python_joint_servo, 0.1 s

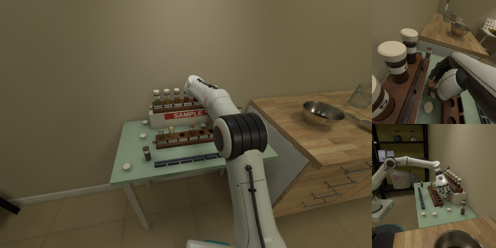R joints -19 36 67 -67 85 95, 800 97 94, 33 5 -94, 14 -99 0, 25, tips 22 41 176, 34 87 178, 9 86 178, -14 57 93, -30 56 84. Torso joints 355. Base. Head 7 38. Camera 28 168 614, 78 10 -62, 13 -99 0
arm.servo_j([-0.333, 0.633, 1.164, -1.171, 1.482, 1.656])
arm.gripper.move(0.025)
arm.move_thumb(0.022, 0.041, 0.176)
arm.move_index(0.034, 0.087, 0.178)
arm.move_middle(0.009, 0.086, 0.178)
arm.move_ring(-0.014, 0.057, 0.093)
arm.move_little(-0.030, 0.056, 0.084)
torso.move(0.355)
base.move(0.000, 0.000, 0.000)
head.move(0.131, 0.669)

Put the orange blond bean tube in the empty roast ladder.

arm.servo_j([-0.334, 0.610, 1.160, -1.169, 1.493, 1.620])
arm.gripper.move(0.008)
arm.move_thumb(0.022, 0.058, 0.172)
arm.move_index(0.032, 0.079, 0.176)
arm.move_middle(0.009, 0.082, 0.176)
arm.move_ring(-0.014, 0.057, 0.090)
arm.move_little(-0.029, 0.056, 0.081)
